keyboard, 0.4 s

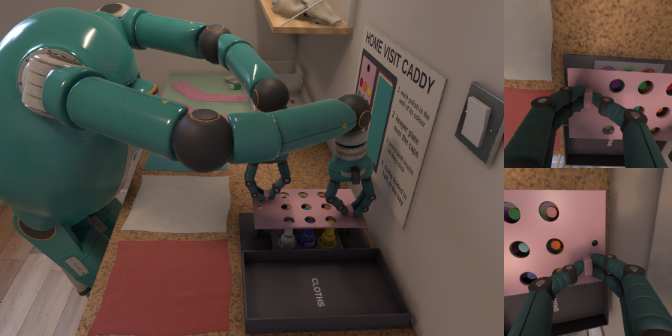R 230 524 704, 16 98 8, 98 -17 5, 7, tips 0 -12 145, 12 12 146, -12 11 146. L 47 523 754, 1 100 0, 100 -1 7, 7, tips 0 12 145, 12 -11 146, -12 -11 146. Base. Camera 1411, 1 52 85, 100 -3 0

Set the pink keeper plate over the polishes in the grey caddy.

R> f8 x7 L> f8 x7
